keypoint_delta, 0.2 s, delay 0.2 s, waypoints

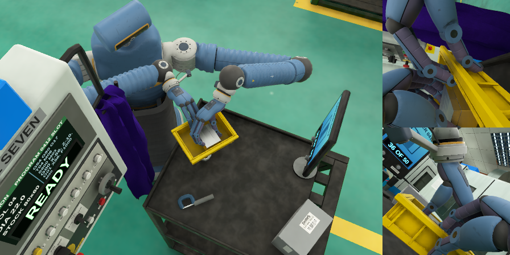R -18 1068 592, 36 74 -57, 39 -67 -63, 8, tips 14 25 145, 23 49 143, 6 48 143, -11 52 138. L 31 1072 531, 8 85 -52, 88 18 43, 67, tips 15 3 143, 23 -78 143, 6 -80 142, -11 -80 138. Camera 1209, -3 88 47, 100 3 0

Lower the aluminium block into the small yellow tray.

R499499501505494493498505504t502526497i497487495m500494497r500495498 L500502499488499495512504507t500498501i500502500m500500500
